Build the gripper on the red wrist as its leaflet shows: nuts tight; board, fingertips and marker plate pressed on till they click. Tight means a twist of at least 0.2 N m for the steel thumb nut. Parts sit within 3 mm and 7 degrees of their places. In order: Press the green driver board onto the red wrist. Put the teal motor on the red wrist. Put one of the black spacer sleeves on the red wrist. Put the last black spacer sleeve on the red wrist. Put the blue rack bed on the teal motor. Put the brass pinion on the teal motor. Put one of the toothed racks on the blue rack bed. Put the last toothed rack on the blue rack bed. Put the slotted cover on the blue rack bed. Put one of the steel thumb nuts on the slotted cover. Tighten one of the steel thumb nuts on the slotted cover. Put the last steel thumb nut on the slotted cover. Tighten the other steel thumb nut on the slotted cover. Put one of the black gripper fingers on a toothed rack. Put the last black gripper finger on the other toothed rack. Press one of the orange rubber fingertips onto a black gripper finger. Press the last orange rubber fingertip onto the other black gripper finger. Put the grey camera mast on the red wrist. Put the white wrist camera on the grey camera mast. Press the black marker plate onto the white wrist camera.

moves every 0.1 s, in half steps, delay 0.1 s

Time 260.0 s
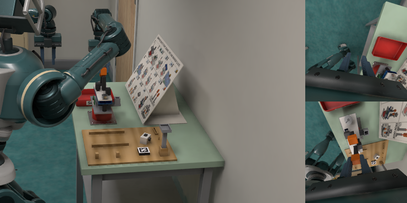C525 R467682706508597477597498523023e482629645 L406690742500600499598501522032e333653747

R500500500514502501500
R502502500514502503500
R502506500508500504500
R500510502
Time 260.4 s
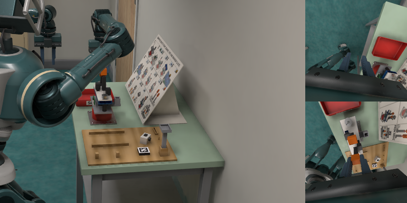C525 R467683706506599485597497522023e485628642 L406690742500600499598501522032e333653747

R498512502500500500500
R500512500
R502514500
R502518500
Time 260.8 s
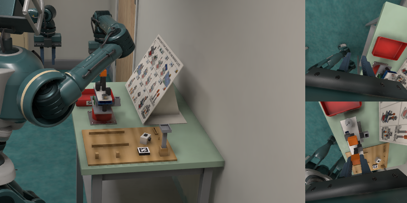C525 R467684706506599485597497522023e486629642 L406690742500600499598500522032e333652747

R504524500
R504528502
R502502502
R502500500
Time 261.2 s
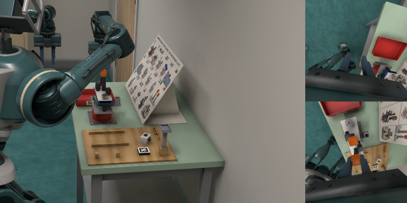C525 R467684706506599485597497522024e486629642 L406690742500600499598500522032e332652747

hold
hold
hold
hold
R500496500
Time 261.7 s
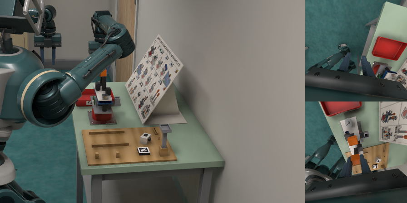C525 R467684706506599485597498522023e486629642 L406690742500600499598500522032e333653747

R500488500
hold
R498496500
hold
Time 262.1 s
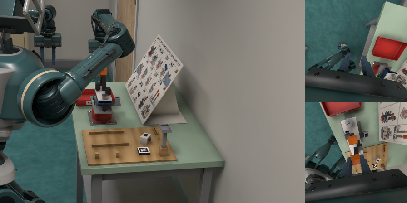C525 R467682706506599485597498522023e485629642 L406690742500600499598501522032e333653747

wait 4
R502502500502500500500
R502506500504500500500
R502508500
R502510500
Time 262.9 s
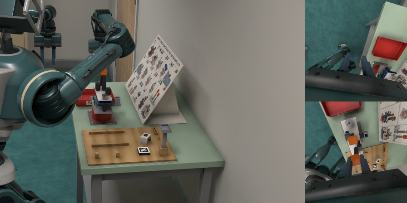C525 R467683706506599486597497522023e486629641 L406690742500600499598501522032e333653747

R502510500
R500510500
R502514500
R502518500
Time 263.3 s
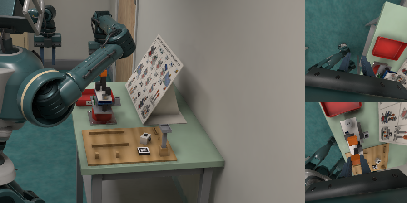C525 R467684706506599487597497522023e486629641 L406690742500600499598500522032e333652747

R504522502
R504526502
R506530502
R502502502
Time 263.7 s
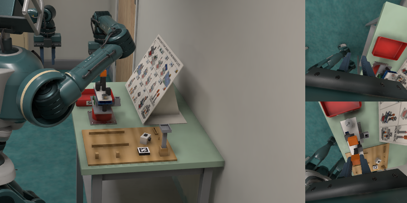C525 R467684706506599487597497522024e486629641 L406690742500600499598500522032e332652747

R502496500
hold
hold
hold
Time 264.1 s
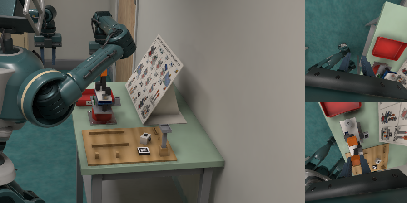C525 R467685706506599487597497522024e486629641 L406690742500600499598501522032e333653747

hold
R500490500
R500482500
R498486500
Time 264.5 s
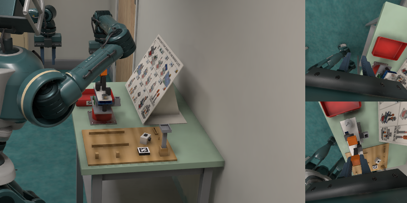C525 R467683706506599487597497522023e486629641 L406690742500600499598501522032e333653747

hold
R500500500
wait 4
R502502498490500499500
R504506494472500494500
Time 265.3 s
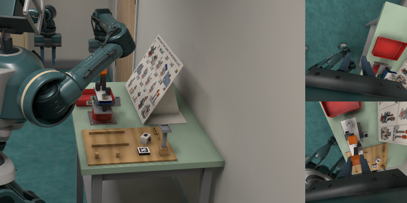C525 R467682706506599487597497522023e486628641 L406690742500600499598501522032e333653747

R502508492461498490500
R500504492465498490500e444508545
R502500492469500492500e444502537
R502500492471500492500e444506535
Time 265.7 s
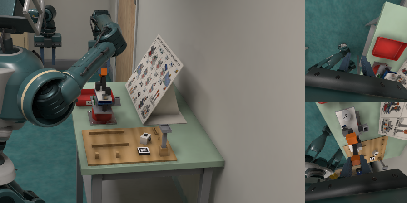C525 R467683705512593464597497524023e477631650 L406690742500600499598501522032e333653747

R500502494472500494500e430498534
R500500496480500495500e431490526
R500496498492500496500
R502498500498500498500
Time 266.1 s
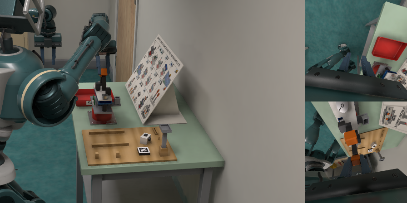C525 R467683703516583447597497524023e463630657 L406690742500600499598501522032e333652747

hold
hold
hold
R500500500512498503500
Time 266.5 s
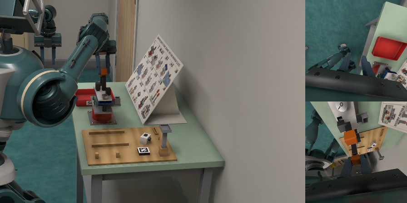C525 R468683703517582446597496524023e461631658 L406690742500600499598501522032e333653747

R500500502524498507500
R500498500531498508500e546454455
R500498502531498508500
R500498504531498508500
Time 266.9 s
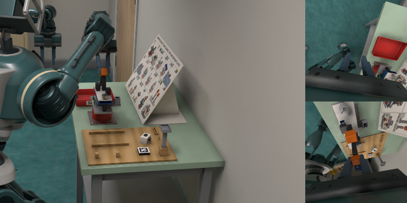C525 R468683703513591461597496525023e467624651 L406690742500600499598500522032e333652747

R498498502531498510500
R498498502533498510500
R500500502531498508500
R500500502529498508500
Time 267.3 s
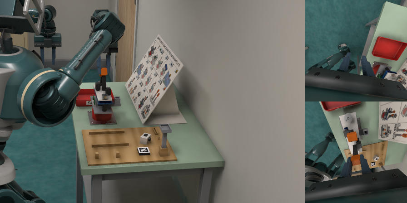C525 R468682704508598484597497526023e476617640 L406690742500600499598501522032e332652747

R500500504527498509500
R500498502516500505500
R500500500506500502500
hold
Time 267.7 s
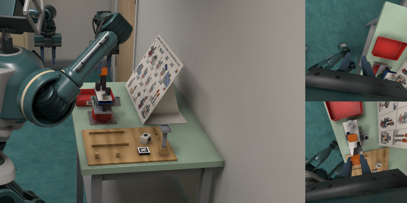C525 R468682704503600500596497526023e483614632 L406690742500600499598501522032e332652747

hold
hold
R500500500
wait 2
R500502500
R498506500
R498510500
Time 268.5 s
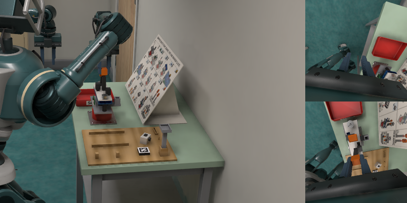C525 R468683704503600500596497526023e483614632 L406690742500600499598501522032e332652747

R500510500
R500510500
R500510500
R500510500
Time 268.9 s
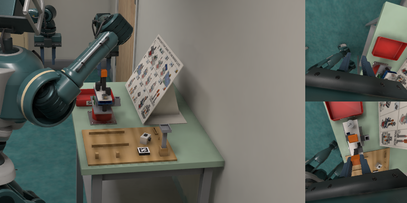C525 R467685704503600500596497526023e483615632 L406690742500600499598501522032e333652747

R500508500
R500508500
R502510500
R502512500
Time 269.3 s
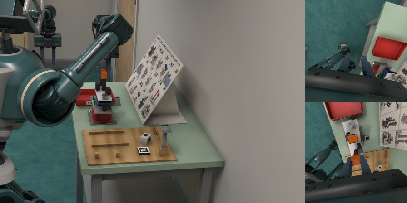C525 R467686704503600500596497526023e483615632 L406690742500600499598501522032e333652747

R502514500
R502514500
R502512500
R502514500
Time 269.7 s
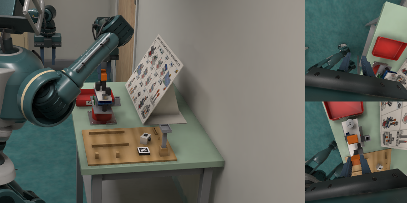C525 R468688704503600500596497526023e484616633 L406690742500600499598500522032e332652747

R502518500
R504518500
hold
R502506500
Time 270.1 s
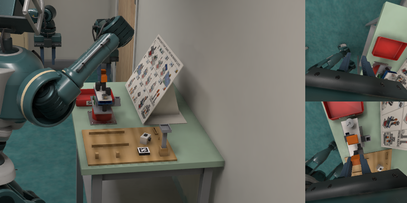C525 R468690704503600500596497527023e484617633 L406690742500600499598500522032e332652747

R502502500
R502500500
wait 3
R500502502
R500502506500502500500
R500500508500504500500
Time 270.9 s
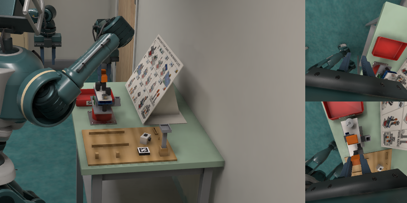C525 R468690704503600500596497526023e484617633 L406690742500600499598501522032e332652747

R500502508
R500502508500502498500
R498502508
R500502506500502500500
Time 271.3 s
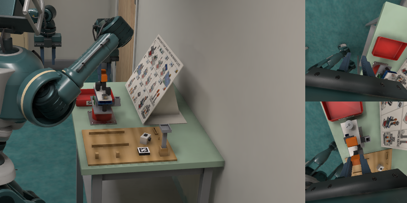C525 R468690706503600499597497524023e483617635 L406690742500600499598500522032e333652747

hold
hold
R500502502
R500502504
R498502506
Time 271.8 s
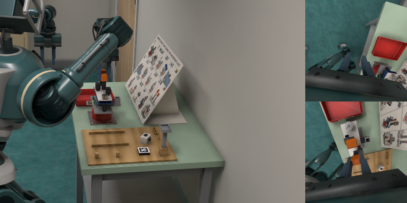C525 R468690706503600499597497523023e483618635 L406690742500600499598501522032e333652747

hold
hold
R502500500
R502500498
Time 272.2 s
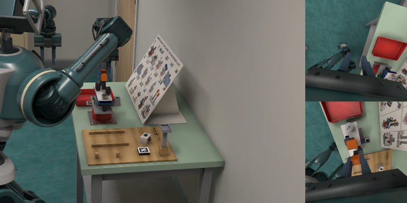C525 R467690707503600499597497523023e483618636 L406690742500600499598501522032e333652747

hold
hold
hold
R500502500500500500528
hold
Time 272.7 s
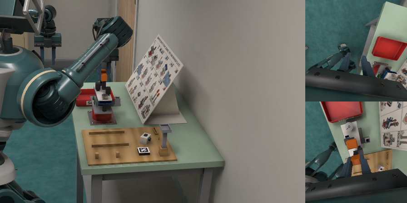C525 R467690707503600499597497523023e483618635 L406690742500600499598501522032e332652747

R500500500
hold
hold
hold
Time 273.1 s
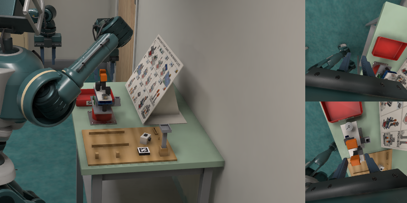C525 R468690707503600499597497523051e483618635 L406690742500600499598501522032e333652747

R500488500
R500466498
R502434496
R506404492e485466479
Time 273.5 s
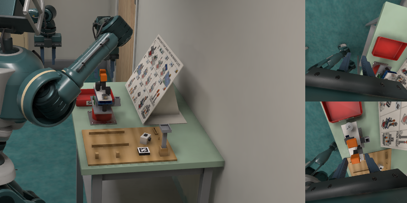C525 R467687707503600499597497524051e483617635 L406690742500600499598501522032e332652747

R511386487e482462473
R517382479e486466471
R528386468e492470464
R540392456500500500500e500474458
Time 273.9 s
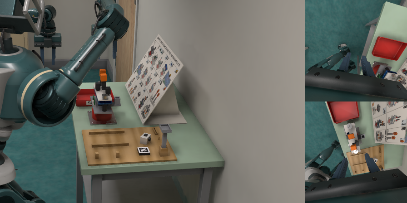C525 R470663704503600499597497523051e480609629 L406690742500600499598501522032e332652747

R555416441500500502500e515480445
R572448424e532488430
R581486415e543500417
R581522413500500500500e549512413
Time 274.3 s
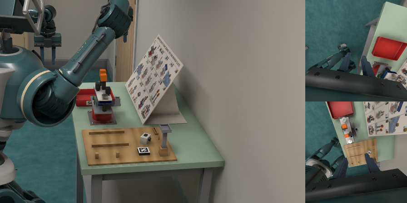C525 R482645691502600500597498523051e483605617 L406690742500600499598500522032e332652747

R579548417e551524413
R576562422500502502500e549532417
R572574426e546538423
R568580430e538542430
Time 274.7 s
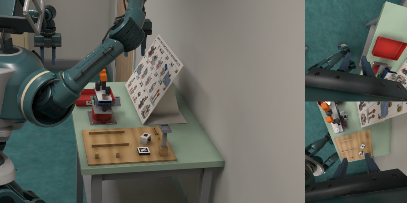C525 R500653673501600500597499523051e494609597 L406690742500600499598500522032e332652747

R564584432e532546434
R562586434e529548438
R559590439e529556442
R559594441e531570444
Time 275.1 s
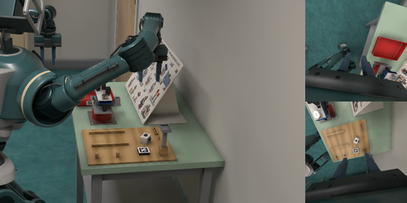C525 R514671657501600500597499522051e501619582 L406690742500600499598501522032e332653747

R557594443500502502500e525570449
R551590447e520568455
R540578460e512554467
R523558477
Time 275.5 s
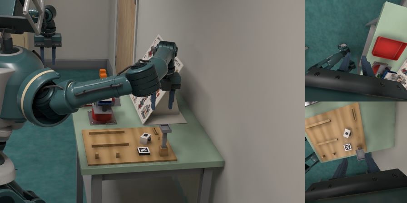C525 R526692645500600500598500522051e507635571 L406690742500600499598500522032e332652747

R508536492
R502514498
hold
hold
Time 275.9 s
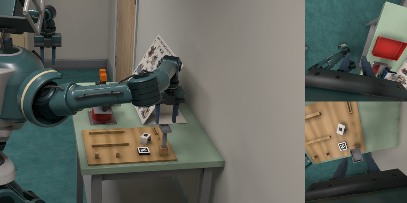C525 R529701642500600500598500522051e508639569 L406690742500600499598501522032e332653747

hold
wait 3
R500520500498498500500
R502538500498496502500
R502540500
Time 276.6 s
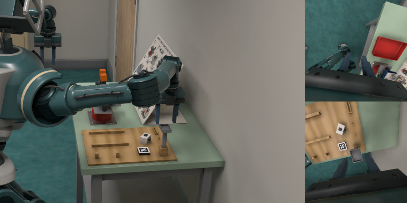C525 R529702642500600500598500522051e508640569 L406690742500600499598500522032e333652747

R502532498
R500518498
R500506500
hold
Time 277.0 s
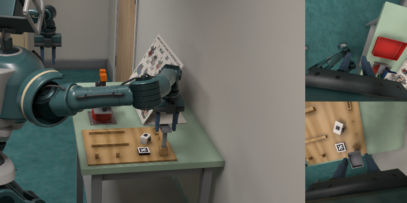C525 R530709641499600499597501523051e509642570 L406690742500600499598501522032e333652747

hold
R500500500500500500460
R500500500500500500460
R500500500500500500460
R500500500500500500460
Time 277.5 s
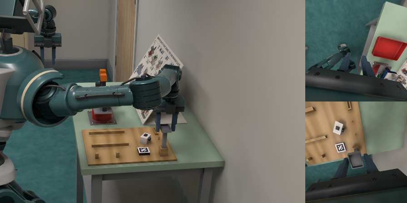C525 R530709641499600499597501523042e509642570 L406690742500600499598501522032e333652747

R500500500500500500465
hold
R500498500
R500484500
R498466502
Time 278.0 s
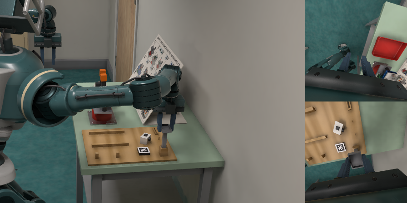C525 R530709641499600499597501523034e509642570 L406690742500600499598501522032e333653747

R494446508
R487432521
R467432554e496458542
R450442581
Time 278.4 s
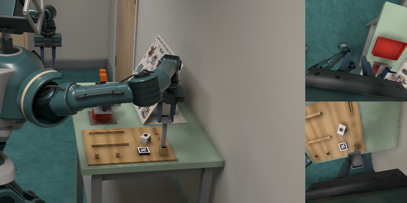C525 R528698643499600499597501523034e508639571 L406690742500600499598501522032e333652747

R441454593
R439460598500502500500
R437464600
R437466600e479468593
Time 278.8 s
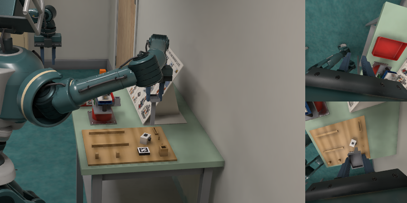C525 R516687663499600499597501523034e508630588 L406690742500600499598501522032e333652747

R437468600e473470596
R439472600e467478596
R439476600
R438478602
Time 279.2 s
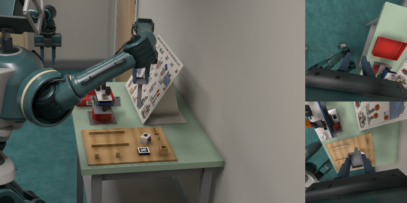C525 R503680685499600499597501522034e502623610 L406690742500600499598501522032e333652747

R438482602502502498500
R437492600
R447510585
R460530564500500500500
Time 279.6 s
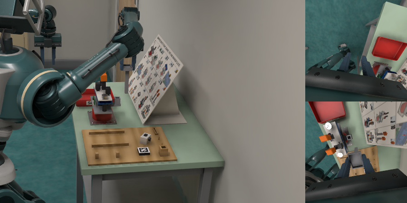C525 R489677707500600500598500522034e491624632 L406690742500600499598501522032e333652747

R480538535
R495538512
R502524500
hold
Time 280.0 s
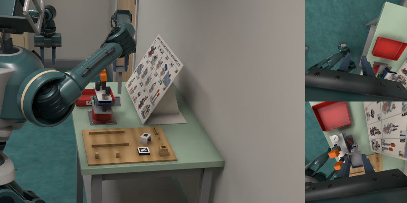C525 R483684716500600499598500522034e486629641 L406690742500600499598501522032e333652747

hold
hold
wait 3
R498500500
R494504500502498502500
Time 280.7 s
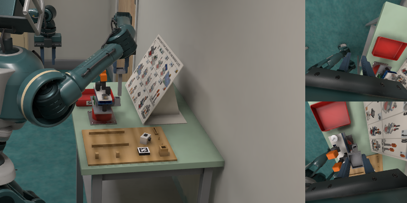C525 R483685716500600500598500522034e487629641 L406690742500600499598501522032e333653747

R492506498
R492508498502498502500
R494508500
R496510500500498500500
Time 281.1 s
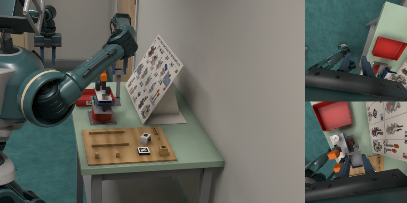C525 R481687716499600501597501523034e488629640 L406690742500600499598501522032e333653747

R500510500
R500512500
R500512500
R500510500
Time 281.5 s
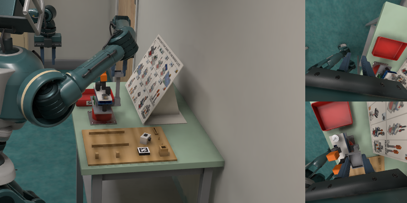C525 R481689716499600501597501524034e488630640 L406690742500600499598501522032e333653747

R500510500
R500510500e498496500
R500510500
R500510500
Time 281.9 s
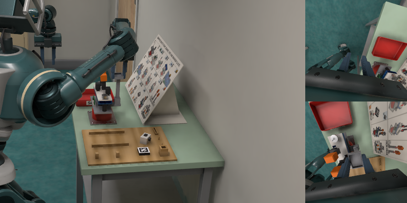C525 R481691716499600501597501524034e488631640 L406690742500600499598501522032e333652747

R500512500
R500510500
R500510500
R500508500
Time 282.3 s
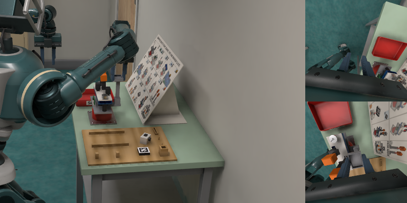C525 R481694716499600501597501524034e489631640 L406690742500600499598501522032e332652747

hold
R500500500
hold
hold
R500500500500500500522
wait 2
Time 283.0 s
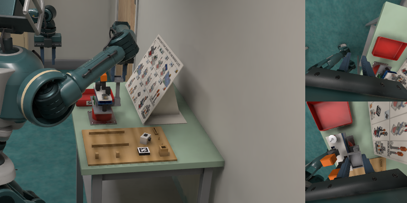C525 R481694716499600501597501524037e489632640 L406690742500600499598501522032e332652747

hold
hold
hold
R502492498
R504472494500496500500
